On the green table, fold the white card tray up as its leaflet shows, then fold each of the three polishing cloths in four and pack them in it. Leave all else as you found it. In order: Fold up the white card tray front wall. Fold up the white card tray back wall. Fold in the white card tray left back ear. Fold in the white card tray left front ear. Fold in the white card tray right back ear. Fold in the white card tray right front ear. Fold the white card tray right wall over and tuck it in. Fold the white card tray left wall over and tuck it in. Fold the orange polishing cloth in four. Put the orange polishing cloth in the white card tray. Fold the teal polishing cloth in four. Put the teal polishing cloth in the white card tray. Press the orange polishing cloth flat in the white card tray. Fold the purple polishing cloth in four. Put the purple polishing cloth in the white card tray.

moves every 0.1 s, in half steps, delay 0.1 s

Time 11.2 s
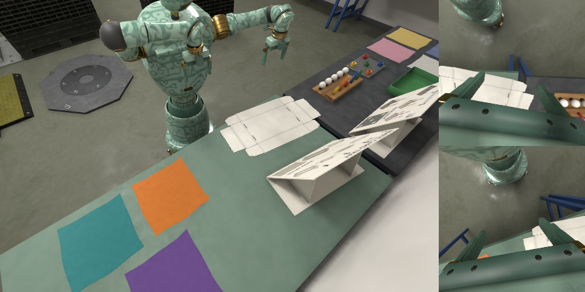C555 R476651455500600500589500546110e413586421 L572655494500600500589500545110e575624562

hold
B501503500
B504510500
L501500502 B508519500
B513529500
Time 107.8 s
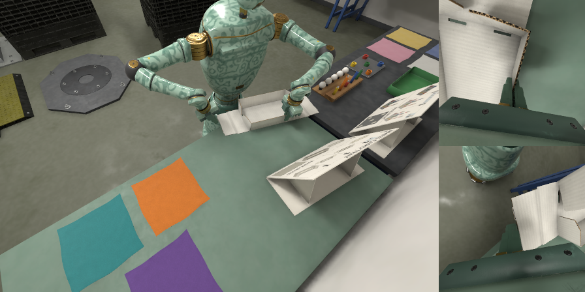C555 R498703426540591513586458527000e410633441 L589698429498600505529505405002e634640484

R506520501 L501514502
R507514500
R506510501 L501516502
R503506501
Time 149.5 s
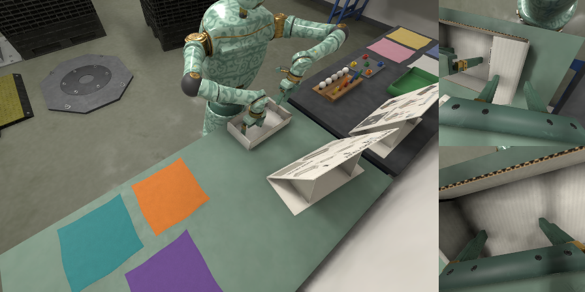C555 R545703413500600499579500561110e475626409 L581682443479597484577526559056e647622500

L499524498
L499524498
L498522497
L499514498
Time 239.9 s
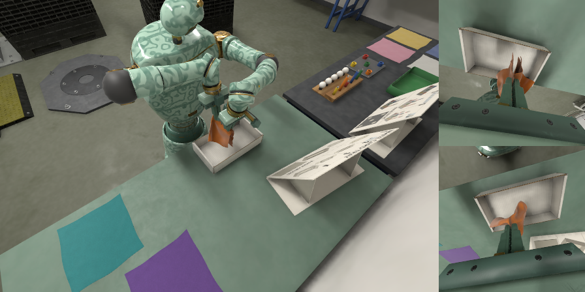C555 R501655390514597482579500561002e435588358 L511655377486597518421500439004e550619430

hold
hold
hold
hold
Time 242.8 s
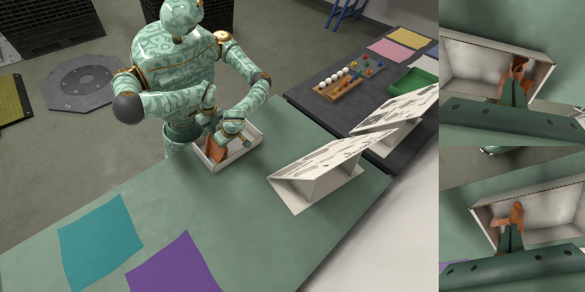C555 R496680387511597480580503561002e439602352 L506680374484597517421498439004e547639428

R522522519497500502500 L521522518498500504500
R522520519498500504500e538516516 L521520518497500502500
R521520518498500504500e535518514 L523520518497500502500
R521520518498500504500 L522522517498500504500
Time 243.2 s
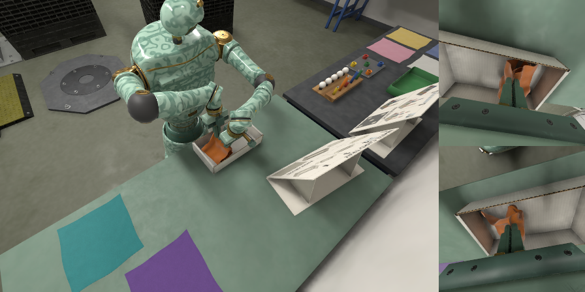C555 R501685390509597478579507560002e447604356 L511685377482597515421494439004e553644433

R521520518497500502500 L521522518496500505500
R521522518497500502500 L521520518
R521522518498498504500 L522520517497500502500
R521520518498498504500 L521522518498500504500
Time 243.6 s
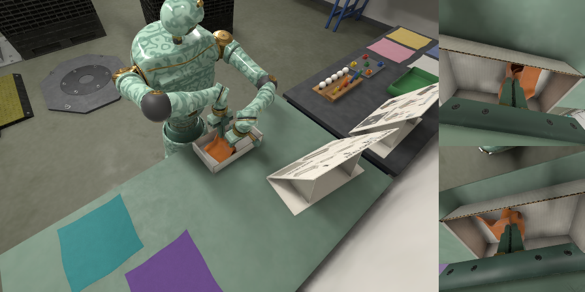C555 R506690394506597476579510560002e455607360 L516689381479597512421491439004e557650439

R521520518498500504500 L521520518498500504500
R522518519498500504500 L523518518498500504500e513528527
R523516521495500503500 L523516518496500505500
R523514521495500503500 L525514520496500505500
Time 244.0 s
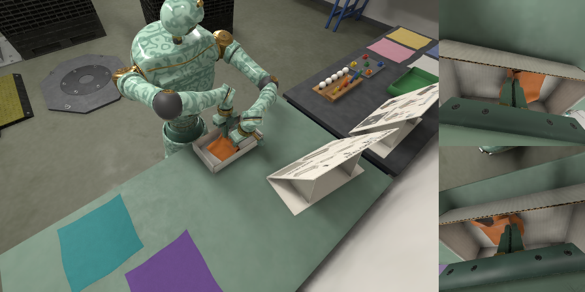C555 R511694398503597474579513560002e462611365 L521694385476597511421487440004e561655444

R523510521498500504500 L526510522498500504500
R526508522498500504500 L525508520498500504500
R526506522496500505500 L525506520496500505500
R526506522496500505500 L527508521496500505500
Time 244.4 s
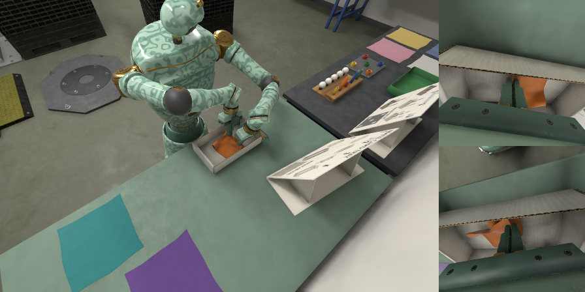C555 R516697402500596472578518560002e469613372 L526697389473596508422483440004e564659451

R526506522498500504500 L528508522496500505500
R526508522498500504500 L526506522496500505500
R522506519498500504500 L522506519
R520506516497498502500 L519506514497500502500
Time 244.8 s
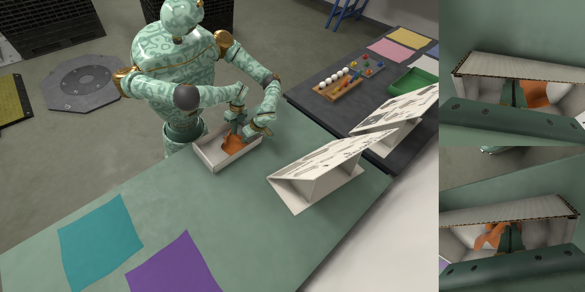C555 R522699406496595469578522559002e475615379 L532699394469595505423478441004e568662459

R514504510e511516514 L514504510
R510502508498500501500e506518506 L510502508
R503502505e504514502
L501500502
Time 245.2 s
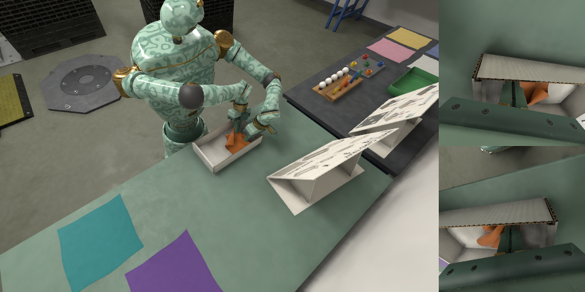C555 R525699409495594467577524559002e477618383 L535700396468595504423477441004e569663463

hold
hold
hold
R498500501500500500512 L500500500500500500510
hold
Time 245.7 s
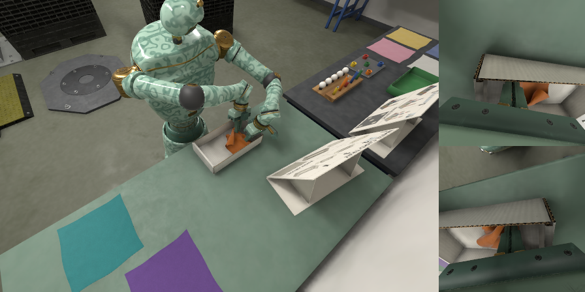C555 R525699409495594467577524559002e477619383 L536700396468595504423477441004e569663463

hold
hold
R500500500500500500510 L498498501498500501510
hold
